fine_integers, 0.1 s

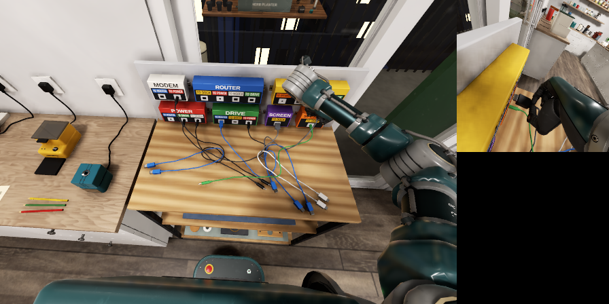R 611 -295 166, 26 -10 -96, -13 -99 7, 0, tips 16 37 107, 19 52 109, 7 46 62, -10 43 55, -22 42 51. Base. Head 3 57. Camera 124 0 666, 54 3 -84, 5 -100 0
61090,-29461,16560,30219,-1840,4109,0,1628,3740,10705,1900,5186,10882,684,4567,6216,-995,4319,5538,-2187,4236,5084,0,0,0,501,10006

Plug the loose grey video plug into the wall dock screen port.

61187,-29422,16585,29887,-1752,4110,31,1857,4578,10281,2121,4379,10372,682,4524,6259,-1035,4348,5571,-2146,4248,5101,-11,-1,1,482,10004
